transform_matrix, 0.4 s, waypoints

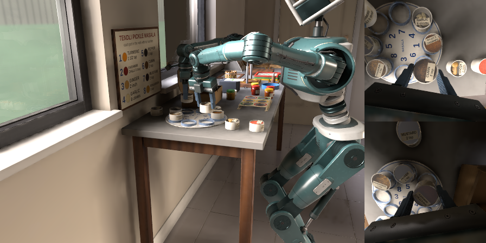R 586 -83 94, 0 1 -100, 3 -100 -1, 57. L 484 88 92, -13 -23 -97, -87 50 0, 57. Base. Camera 449 1401 431, 10 -95 -30, -99 -10 -3
right matrix: 1.000 0.029 0.004 0.586 0.029 -1.000 0.007 -0.083 0.004 -0.007 -1.000 0.094; gripper: 0.057
left matrix: -0.480 -0.868 -0.130 0.484 -0.838 0.497 -0.226 0.088 0.261 0.000 -0.965 0.092; gripper: 0.057
base: 0.000 0.000 0.000

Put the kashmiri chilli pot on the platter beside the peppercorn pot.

right matrix: 1.000 0.012 0.004 0.588 0.012 -1.000 0.007 -0.083 0.004 -0.007 -1.000 0.088; gripper: 0.052
left matrix: -0.480 -0.868 -0.128 0.484 -0.838 0.497 -0.227 0.088 0.260 -0.002 -0.965 0.086; gripper: 0.052
